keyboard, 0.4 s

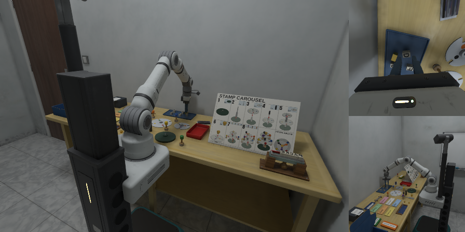R 99 463 1298, 0 100 0, -15 0 -99, 28. Base. Camera 518, 0 37 93, 100 -1 0

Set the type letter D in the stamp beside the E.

> f21 w1
